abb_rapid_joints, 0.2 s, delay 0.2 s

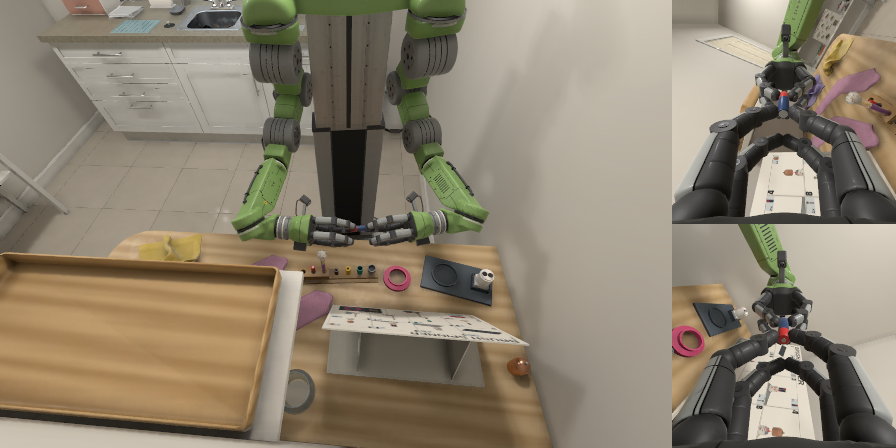R joints 12 -36 96 29 125 -115 -33, 478 -28 1086, 14 99 -5, 34 0 94, 8, tips 18 -12 146, 18 12 146, -18 6 144, -18 -5 144. L joints 12 -33 86 40 127 -115 -29, 479 28 1084, 15 -99 -3, -35 -2 -94, 8, tips 18 11 146, 18 -13 146, -18 -6 144, -18 5 143. Torso joints 743. Base. Camera 895 -57 1706, -59 -1 -81, 3 100 -3
T_ROB_R: MoveAbsJ [12.3,-36.2,96.4,28.9,125.2,-115.4,-33.0], vmax, fine, tool0;
T_ROB_R: g_MoveTo 7.9;
T_ROB_R: Set_thumb [18.0,-12.0,146.0];
T_ROB_R: Set_index [18.4,11.9,146.1];
T_ROB_R: Set_middle [-18.4,6.3,143.7];
T_ROB_R: Set_ring [-18.4,-4.8,143.7];
T_ROB_L: MoveAbsJ [12.3,-33.4,85.9,40.3,126.5,-115.2,-28.7], vmax, fine, tool0;
T_ROB_L: g_MoveTo 8.4;
T_ROB_L: Set_thumb [18.3,11.0,146.2];
T_ROB_L: Set_index [18.4,-13.4,145.8];
T_ROB_L: Set_middle [-18.4,-6.4,143.5];
T_ROB_L: Set_ring [-18.4,4.7,143.1];
Set_torso [742.7];
Set_base [0.0,0.0,0.0];

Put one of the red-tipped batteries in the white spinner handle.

T_ROB_R: MoveAbsJ [12.4,-36.1,96.4,28.9,125.2,-115.4,-33.0], vmax, fine, tool0;
T_ROB_R: g_MoveTo 15.8;
T_ROB_R: Set_thumb [18.0,-17.0,146.4];
T_ROB_R: Set_index [18.4,15.2,146.5];
T_ROB_R: Set_middle [-18.4,9.6,144.3];
T_ROB_R: Set_ring [-18.4,-9.5,144.3];
T_ROB_L: g_MoveTo 0.0;
T_ROB_L: Set_thumb [18.3,-2.6,140.3];
T_ROB_L: Set_index [18.4,5.3,137.9];
T_ROB_L: Set_middle [-18.4,5.5,138.1];
T_ROB_L: Set_ring [-18.4,-7.2,137.3];
Set_base [0.1,0.0,0.0];
